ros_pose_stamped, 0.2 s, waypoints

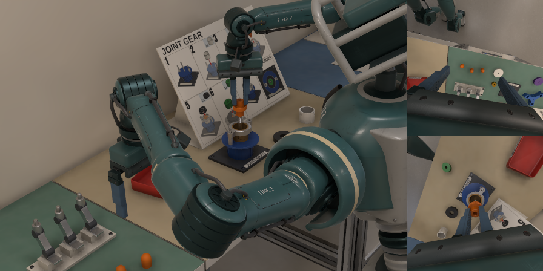R 484 -136 172, 0 0 -100, 70 71 0, 18. L 291 395 251, 0 0 -100, 0 100 0, 110. Base. Camera -476 1090 964, 58 -65 -50, -76 -65 -4
right_pose: {position: {x: 0.4840, y: -0.1359, z: 0.1718}, orientation: {x: -0.378, y: -0.926, z: -0.001, w: 0.001}}
right_gripper: {position: 0.0184}
left_pose: {position: {x: 0.2912, y: 0.3953, z: 0.2515}, orientation: {x: 0.000, y: 1.000, z: 0.000, w: 0.000}}
left_gripper: {position: 0.1100}
base: {forward: 0.0000, left: 0.0000, turn_left: 0.000}

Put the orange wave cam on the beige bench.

right_pose: {position: {x: 0.4167, y: -0.1702, z: 0.1560}, orientation: {x: -0.378, y: -0.926, z: 0.003, w: 0.003}}
right_gripper: {position: 0.0008}
base: {forward: 0.0001, left: 0.0004, turn_left: 0.000}
